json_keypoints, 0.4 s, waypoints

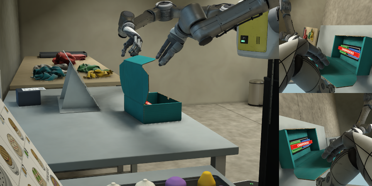R 680 -213 1042, 51 30 -80, -44 90 6, 48, tips 13 19 134, 25 83 135, 7 82 135, -11 83 131. L 686 197 1042, 51 -32 -80, 47 88 -5, 47, tips 13 -19 134, 25 -83 135, 6 -82 135, -11 -83 131. Base. Camera 1295 1507 1182, -36 -92 -18, -93 36 0
{"right": {"points": [618.5, -249.0, 1138.2, 694.9, -243.1, 1039.8, 665.4, -182.4, 1043.8], "thumb": [13.4, 18.8, 133.7], "index": [24.5, 82.8, 135.4], "middle": [6.5, 82.5, 135.2], "ring": [-11.4, 83.2, 131.2]}, "left": {"points": [625.0, 234.8, 1138.5, 701.8, 226.3, 1040.7, 670.1, 167.1, 1044.1], "thumb": [13.4, -19.1, 133.8], "index": [24.7, -82.5, 135.3], "middle": [6.5, -82.4, 134.9], "ring": [-10.9, -83.2, 131.3]}, "base": [0.0, 0.0, 0.000]}

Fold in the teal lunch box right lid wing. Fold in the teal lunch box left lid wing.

{"right": {"points": [682.4, -272.1, 1080.1, 746.7, -228.9, 982.1, 692.3, -187.1, 989.2], "thumb": [13.4, 17.8, 133.7], "middle": [6.5, 83.5, 135.2], "ring": [-11.4, 84.2, 131.2]}, "left": {"points": [693.5, 251.6, 1081.9, 755.5, 205.0, 984.1, 699.3, 166.0, 991.2], "thumb": [13.5, -18.8, 133.9], "index": [24.7, -83.0, 135.3], "middle": [6.5, -83.4, 134.8], "ring": [-10.9, -83.8, 131.3]}, "base": [0.1, 0.0, 0.000]}
